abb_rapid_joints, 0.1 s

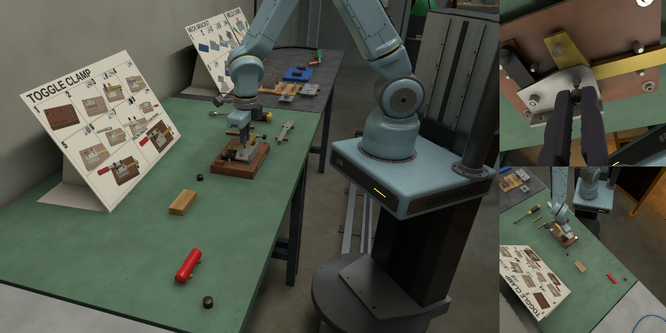R joints 29 29 16 122 -24 36 -147, 460 -119 921, 0 0 -100, -70 -71 0, 9. Torso joints 523. Base. Camera 823 767 1363, -34 -80 -49, -92 39 1
MoveAbsJ [29.0,28.5,15.7,122.5,-24.0,35.6,-147.0], vmax, fine, tool0;
g_MoveTo 9.1;
Set_torso [522.9];
Set_base [0.0,0.0,0.0];

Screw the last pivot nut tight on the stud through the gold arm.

MoveAbsJ [29.0,28.8,15.6,122.4,-24.0,35.4,-146.8], vmax, fine, tool0;
g_MoveTo 0.3;
Set_base [-0.1,-0.1,0.0];
